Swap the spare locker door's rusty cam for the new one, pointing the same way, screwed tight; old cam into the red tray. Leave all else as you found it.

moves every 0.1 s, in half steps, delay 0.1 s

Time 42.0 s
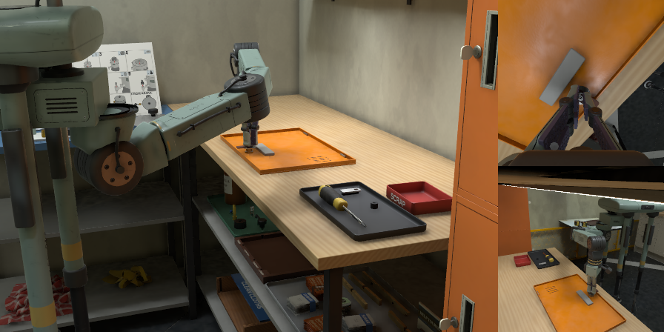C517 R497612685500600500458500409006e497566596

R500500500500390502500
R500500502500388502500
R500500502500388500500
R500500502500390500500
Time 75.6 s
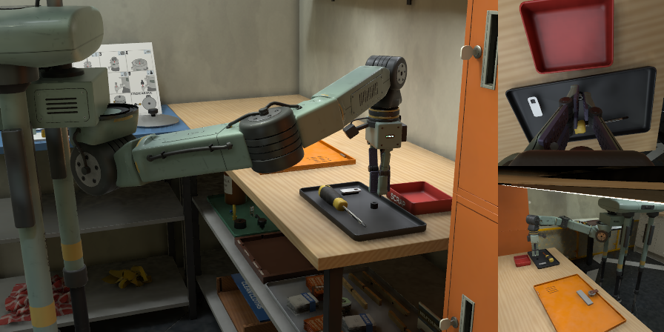C517 R568610567500600500513500401006e508566502

R490504498
R490506500
R492506500
R492506499
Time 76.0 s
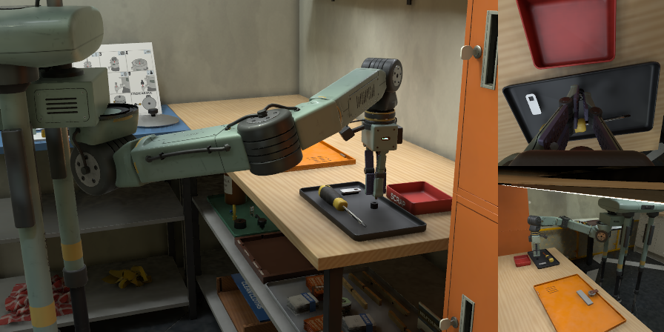C517 R566611567500600500513500401006e507567500

R494508499
R498508502
R500508500
R500506500
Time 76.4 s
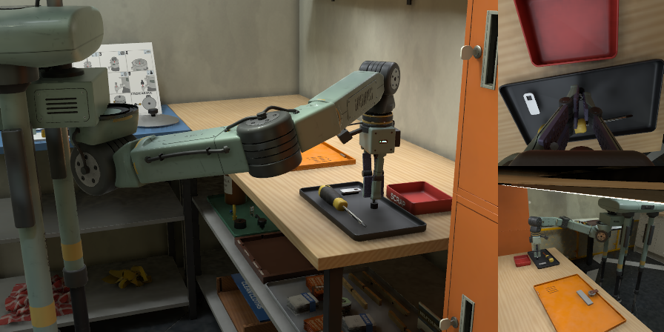C517 R566612567500600500513500401006e507567500

R500504500
R500504500
R500506500
R500506500
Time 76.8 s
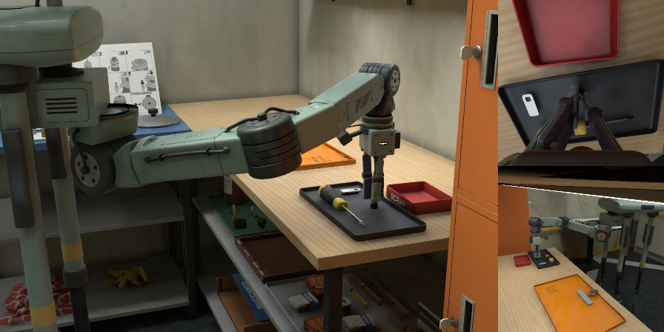C517 R566613567500600500513500401006e507568499

R500504500
hold
hold
hold
R500500500500500500527
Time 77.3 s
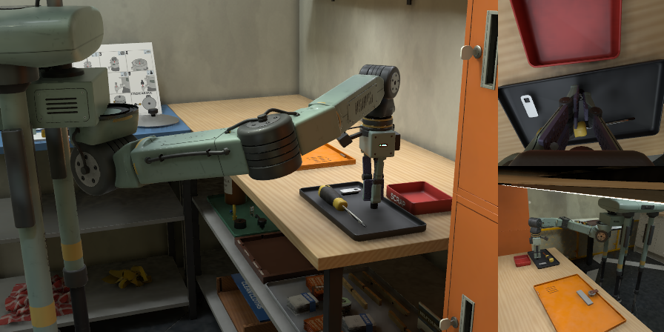C517 R566614567500600500513500401006e507568499

hold
hold
hold
hold
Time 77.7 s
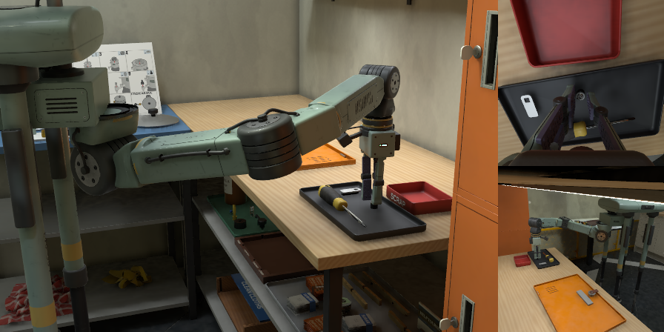C517 R566614567500600500513500401029e507568499

hold
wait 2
R500498500
R500494500
R500486500
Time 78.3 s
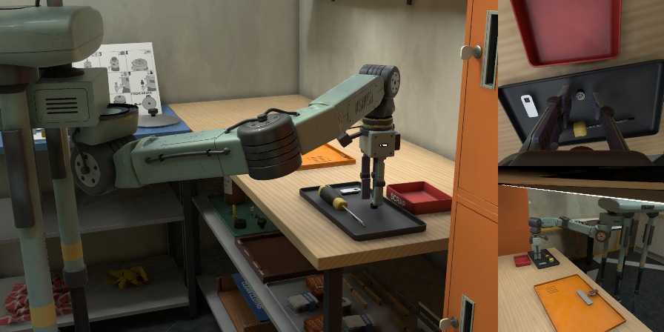C517 R566613567500600500513500401033e507568499

R500476500
R498468502
R497460504
R485460524
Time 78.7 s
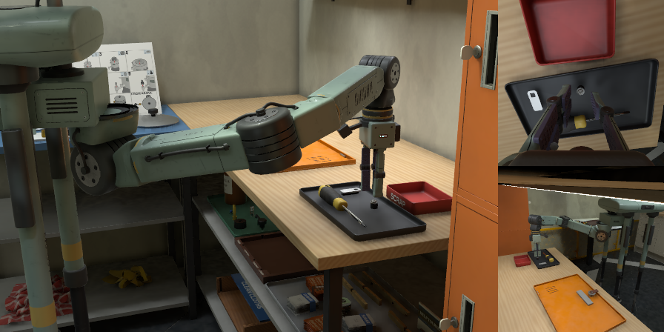C517 R565607567500600500513500401034e507564500

R464466562500498500500
R446478592500496500500
R438488600500496500500
R436496602500496500500
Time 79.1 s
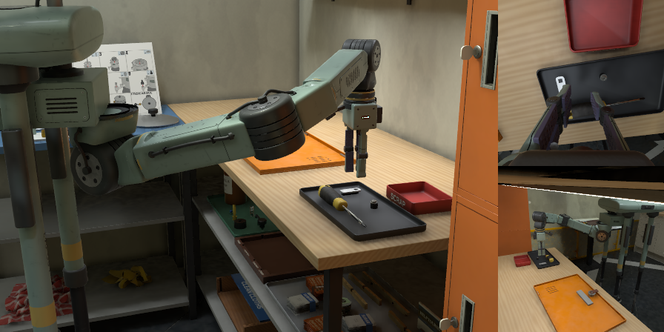C517 R555601584500600500515500401033e509561509

R435498608500494500500
R437498608
R437500604502496502500
R436500604502494502500
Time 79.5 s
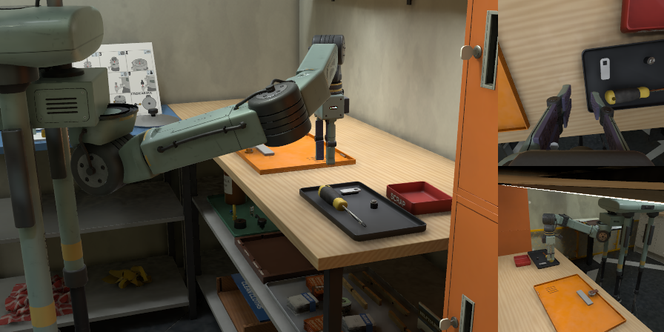C517 R540601608500600500519500402033e513558524

R437500604
R435500606500496500500
R438500602500496500500
R435500606502494500500
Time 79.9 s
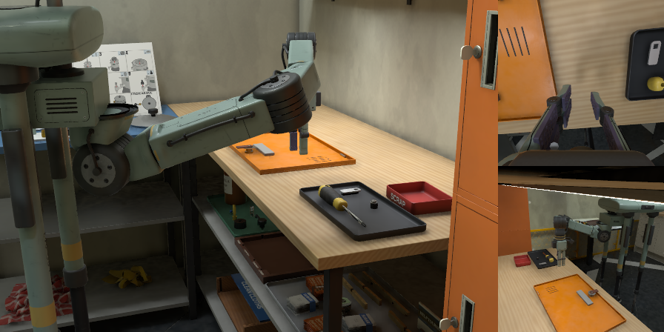C517 R526601631500600499522499402033e514557543

R435500606
R436500604502496498500
R435500608502494498500
R435500608500494500500
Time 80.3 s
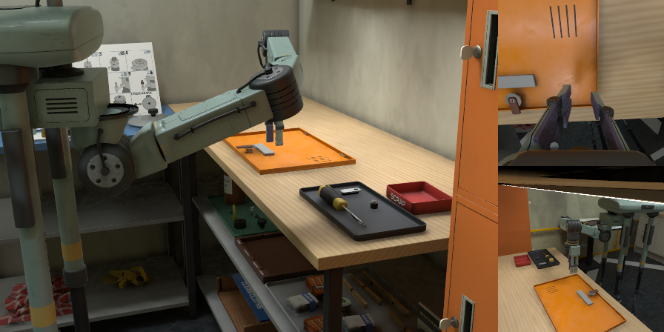C517 R512601654500600500526500403034e511556565

R437502604500496500500
R438502602502496498500
R444502593502496498500
R453506579
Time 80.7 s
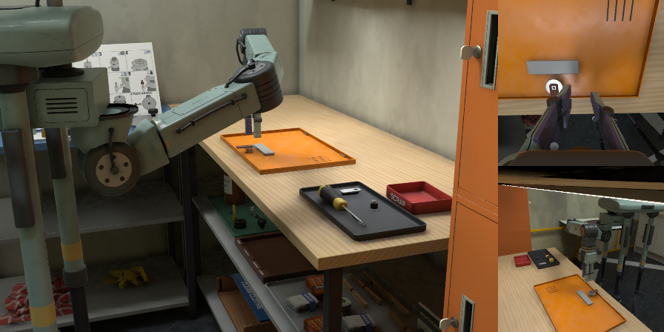C517 R498601676500600499529499404033e500557588

R467518557502498500500
R483524534
R495526513
R500520502
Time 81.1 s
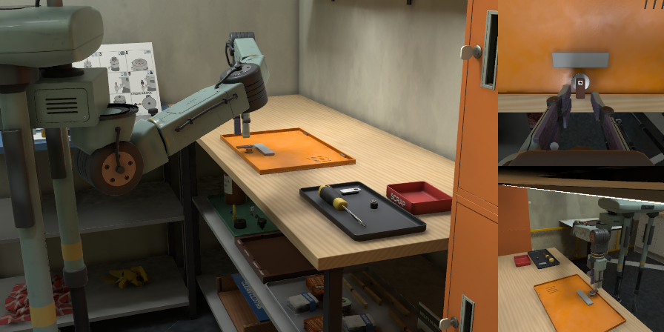C517 R493606685500600500530500404033e496560596

R500512500
R502506500
hold
hold
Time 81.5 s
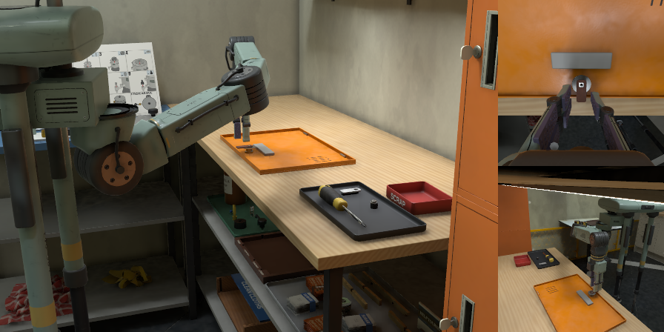C517 R493607685500600500530500404034e496561596

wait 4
R498506500500500500492
R498514498
R500518498
R500518500
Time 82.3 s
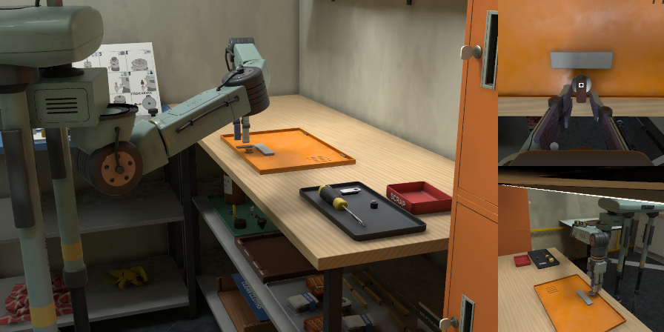C517 R493609684500600500530500405025e497562595

R500516500
R500512500
R500508500
R500506500
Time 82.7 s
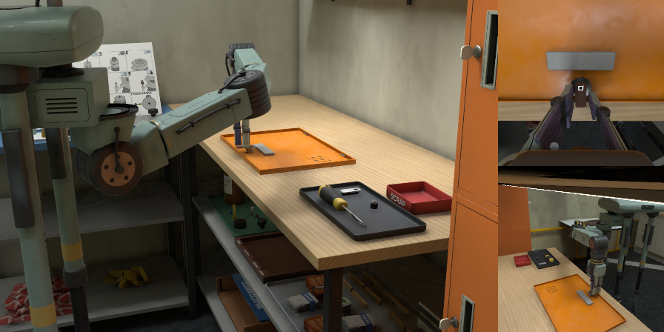C517 R493612685500600500530500404025e498563595

R500504500
hold
R500504500
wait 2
R500504500500500500490
hold
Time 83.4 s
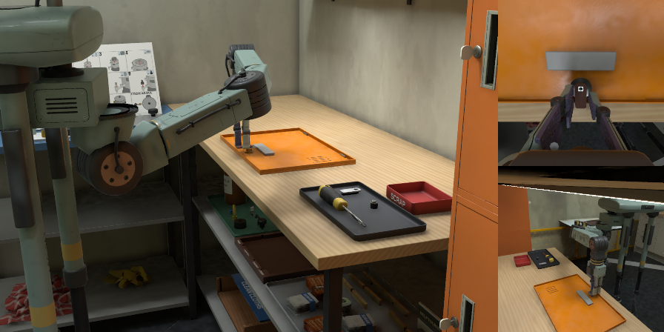C517 R493613684500600500530500404025e498563595

hold
hold
hold
hold
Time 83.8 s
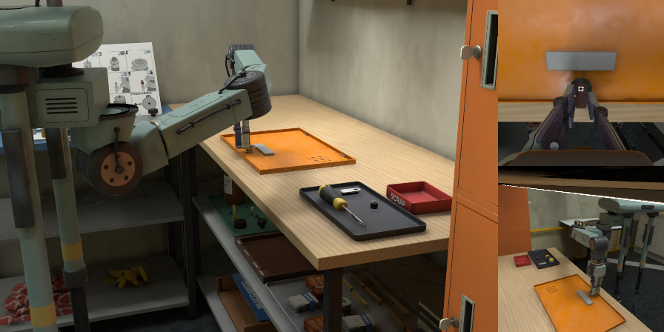C517 R493613685500600500530500404019e498563595

R500500500500500500494
R500498500
R500492500
R500484500
R500476500
R500468500
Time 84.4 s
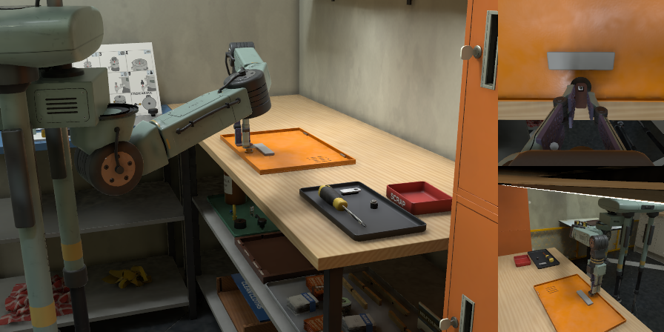C517 R493610685500600500530500404019e497562595

R503464496
R508462491500502500500
R528470469500506500500
R557482437498512500500
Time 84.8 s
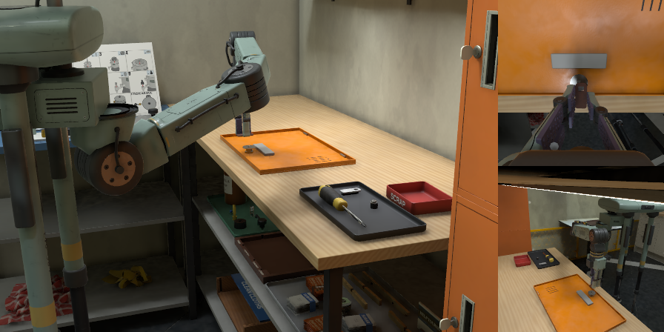C517 R496602681501600500528500404019e498558592

R577492417500516502500
R587496407500518502500
R588498403498518500500
R585498406498518500500
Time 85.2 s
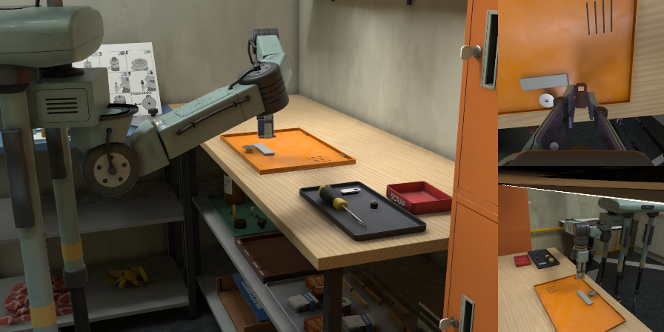C517 R514601662500600500515500401019e508557573

R587500405498518500500
R585500404500518502500
R587500405500518502500
R587500407498518500500
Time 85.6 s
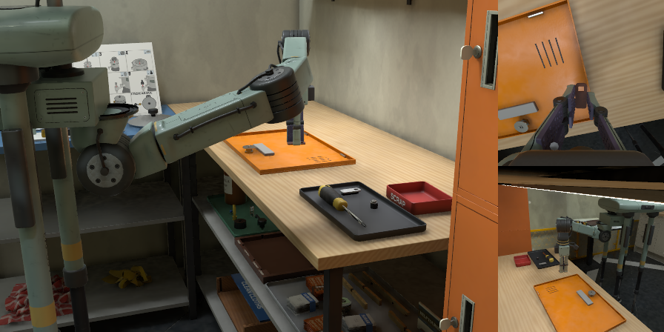C517 R533601641500600501501501400019e514557554

R585500406498518500500
R585500406500518500500
R587500405500518500500
R587500405498518500500
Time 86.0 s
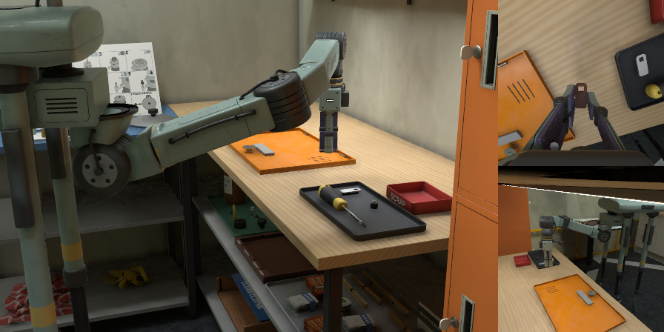C517 R552601620499600501487500401019e515558539

R587500405498518498500
R588500403498520498500
R585500406500518500500
R588502403500518500500
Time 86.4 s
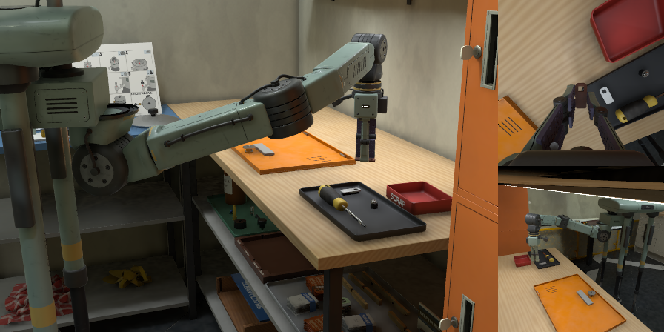C517 R571601599499600500474500404019e515559531

R585506406498518498500
R577508415498516498500
R567508427498514498500
R553508445498512498500
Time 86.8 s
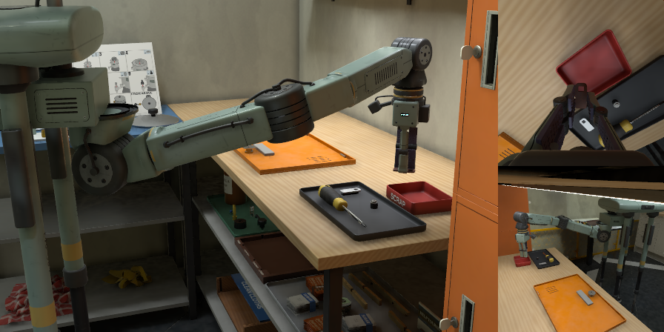C517 R589602580499600500462500408019e515561531

R535510464
R520514481500504498500
R507514493
R502510498
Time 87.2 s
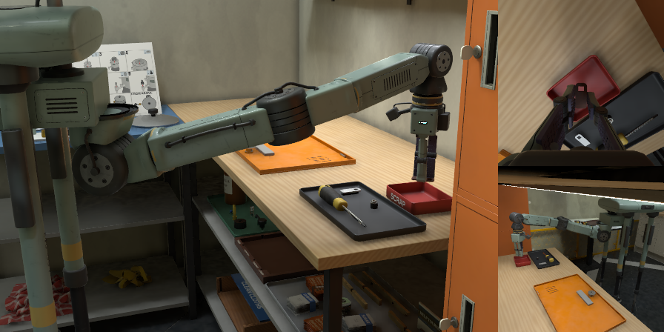C517 R594605574500600500458500409019e516563532

R500506502
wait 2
R500500500
hold
R498502500
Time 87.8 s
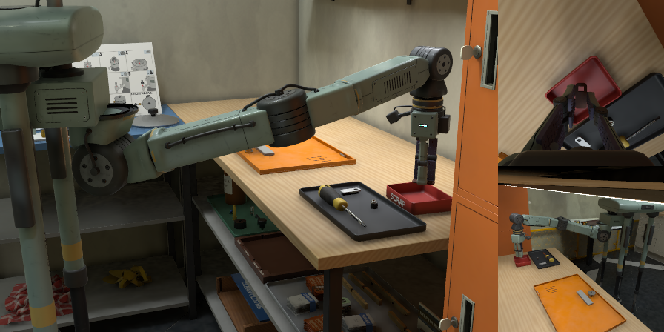C517 R594606574500600500458500409019e516563532

R492506499
R490516498
R492526499
R496532501
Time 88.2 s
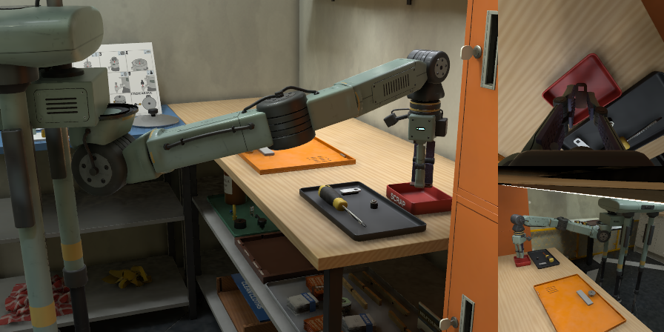C517 R592609574500600500458500409019e516564528

R498532500
R500528500
R500522500
R500516502
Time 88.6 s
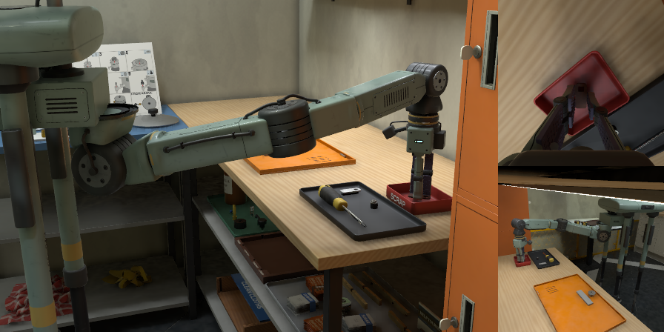C517 R592615574500600500458500409019e516567526

R500510500
R500506500
R500504500
hold
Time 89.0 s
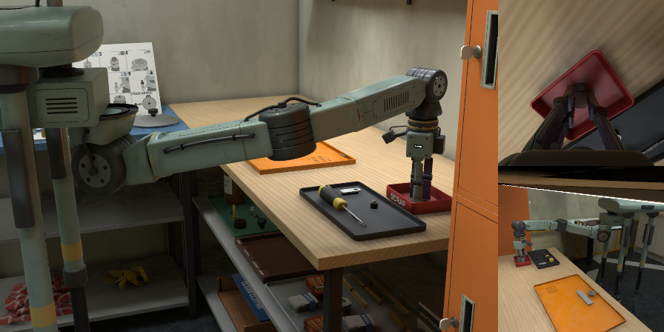C517 R592617574500600500458500409019e516568526

hold
hold
R500500500500500500514
hold
hold
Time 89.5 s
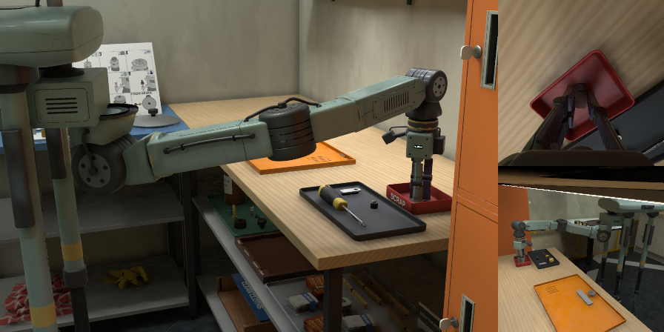C517 R592617574500600500458500409024e516568526

hold
hold
hold
R500496500
R500490500
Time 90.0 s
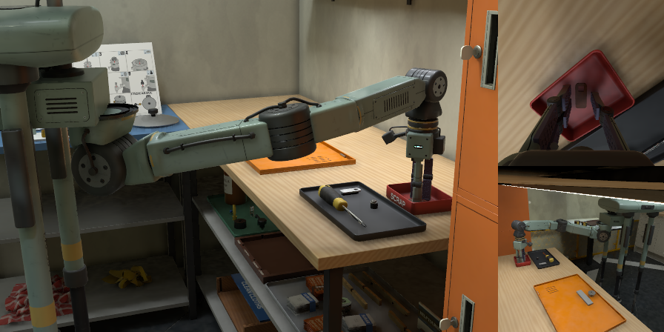C517 R592617574500600500458500409033e516568526

R500482500
R500472500
R500462500
R500456500
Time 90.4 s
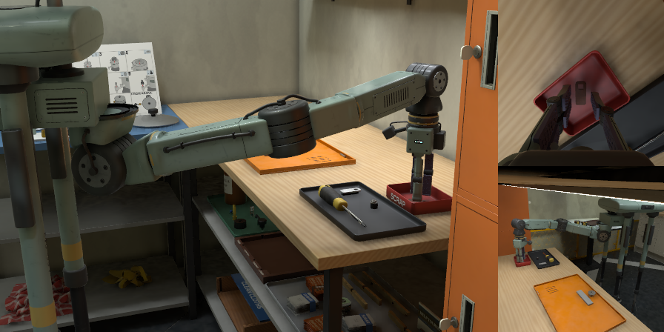C517 R592612574500600500458500409033e516565527

R491464504500494502500
R475478512500484500500
R447488522498468500500
R414490537498450500500
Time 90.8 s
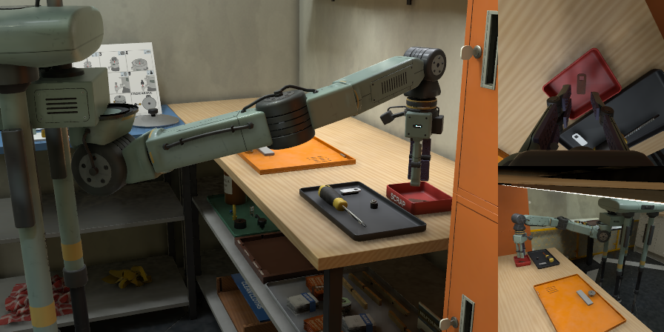C517 R588606576500600500466500406033e514562524

R395492547500438502500
R397498548500438502500
R409502542500444502500
R425502533502456502500
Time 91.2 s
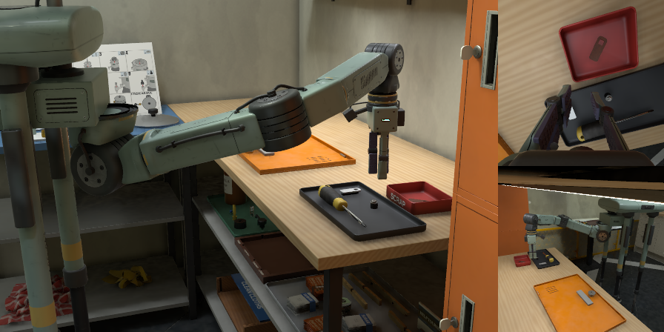C517 R566605586501600499510499401033e512561515

R449504523502470502500
R471512515502482502500
R486514508500492502500e500500500
R495510503500496502500
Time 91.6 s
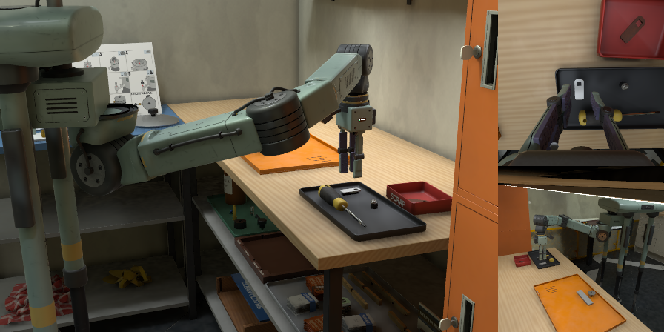C517 R557606590501600500529500404033e511561513

R500504500
hold
R500502500
hold
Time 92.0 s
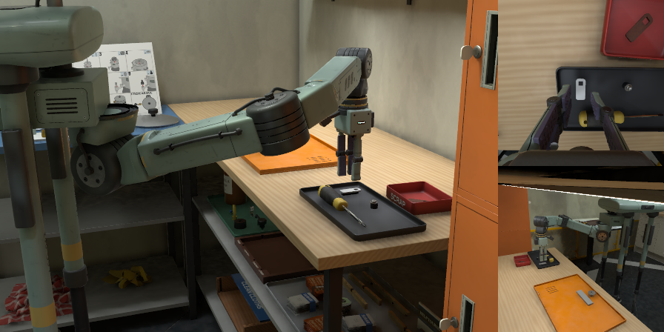C517 R556607590500600500531500405033e511561513

hold
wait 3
R500508500500502500500
R500518500
R500526500500502500500
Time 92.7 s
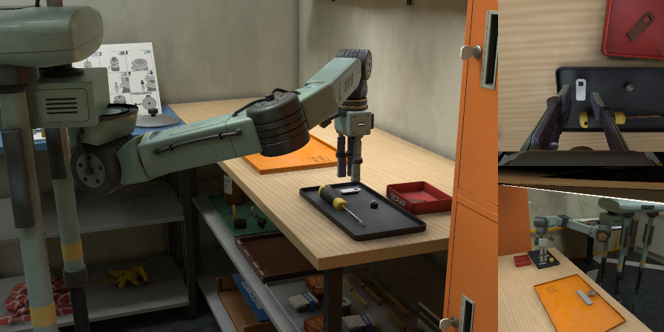C517 R556609590500600500530500405033e512562513

R500528500
R500524500
R500518500
R500512500
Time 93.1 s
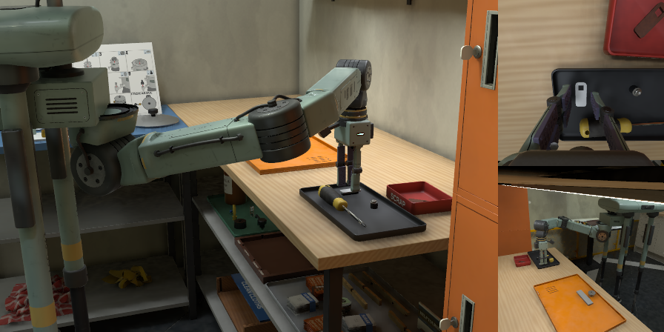C517 R556614590500600500529500404033e512565512

R500508500
R500506500
hold
hold
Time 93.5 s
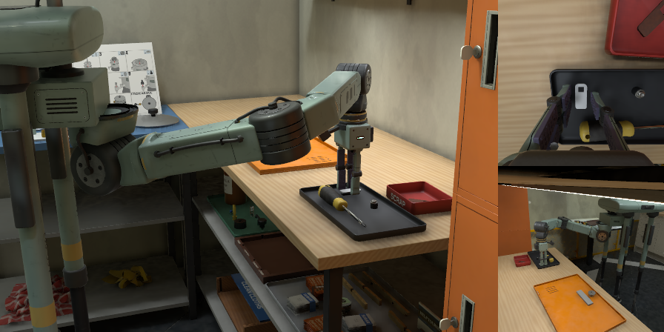C517 R556616590500600500529500404033e512566512

hold
R500500500500500500482
hold
hold
hold
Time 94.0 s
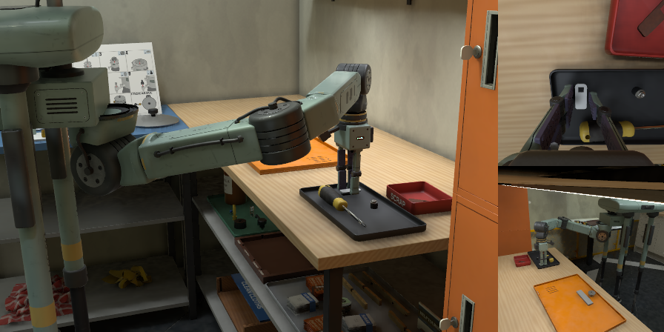C517 R556616590500600500529500404020e512566512

hold
hold
R500498500500500500494
R500494500
R500488500
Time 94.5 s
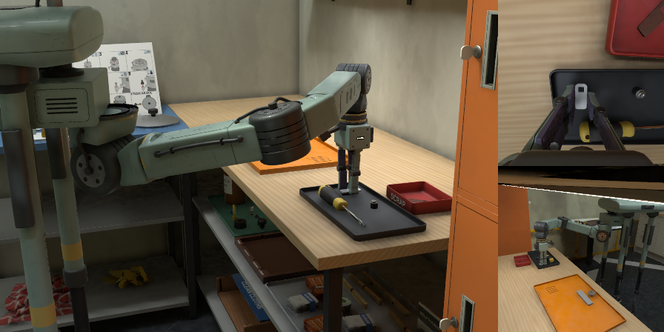C517 R556616590500600500529500404019e512565512

R500484500
R500478500
R500470500
R498464502
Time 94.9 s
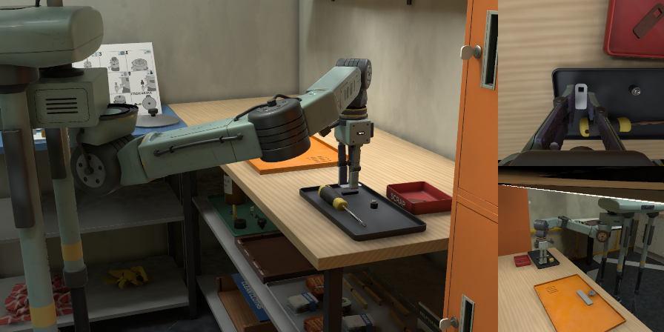C517 R556611590500600500529500404019e512563513

R494462509
R480466533
R459472566
R442480591
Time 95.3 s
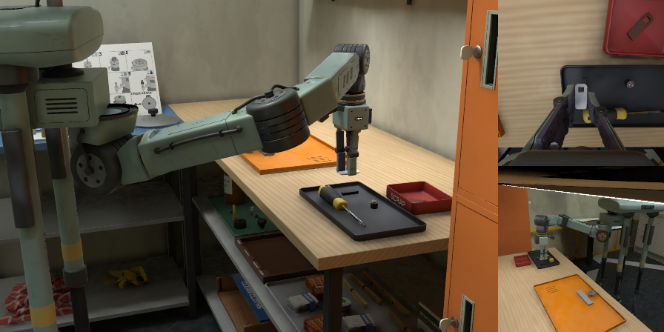C517 R553604595500600500529500404019e512559518

R436486602
R436492604
R433496605
R434500601
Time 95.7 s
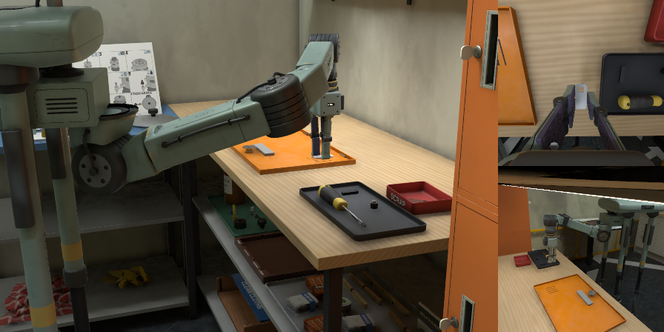C517 R539601617500600499529499404019e514556535

R434500603
R434500603
R434500603502498500500
R434500603
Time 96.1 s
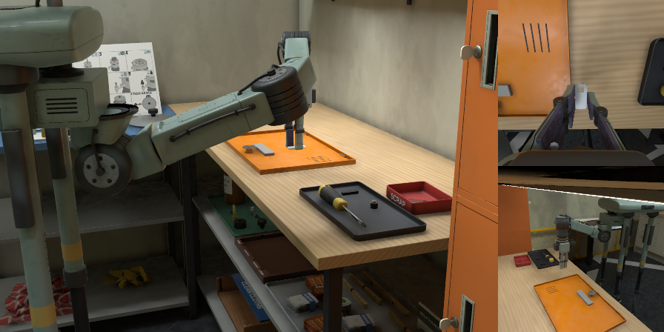C517 R524601640500600499529499404019e513555555

R433500605
R433500605
R434502603
R436506600
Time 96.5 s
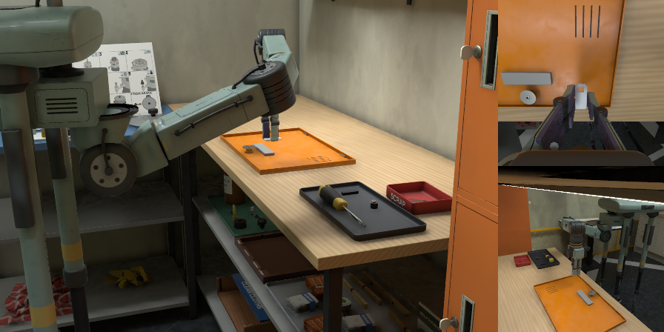C517 R510601663500600499530499405019e506556577

R439508594
R451512576
R464516558
R479522537
